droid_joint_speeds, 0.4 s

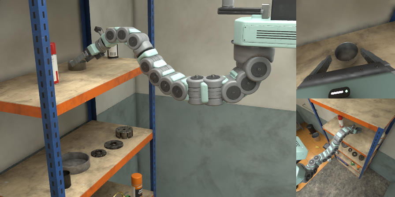R joints -27 29 22 14 14 -29 -7, 948 -30 1415, 83 -2 -55, -3 -100 0, 110. Torso joints 406. Base. Camera -90 1405 1762, 40 -86 -30, -91 -42 -2

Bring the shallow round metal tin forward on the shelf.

[0.07, 0.06, -0.09, -0.13, -0.15, 0.11, -0.10, 0.00, 0.000, 0.000, 0.000, 0.000]
